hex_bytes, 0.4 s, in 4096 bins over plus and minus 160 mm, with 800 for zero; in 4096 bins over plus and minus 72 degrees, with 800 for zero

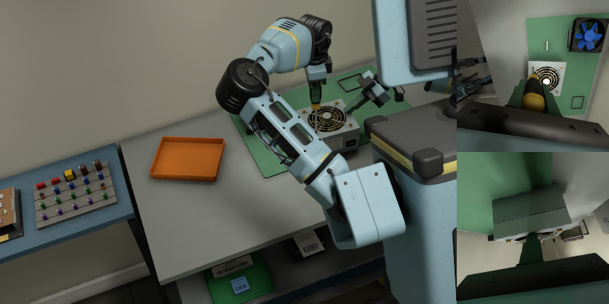R 234 1122 1231, -78 60 -19, 24 0 -97, 0. L 119 970 1143, 0 100 1, -4 -1 100, 31. Base. Camera 1235, -9 71 69, 99 13 0

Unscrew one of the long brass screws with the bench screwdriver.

800800800800800800FF38068137BD7FF7FFA0DFFF800800800
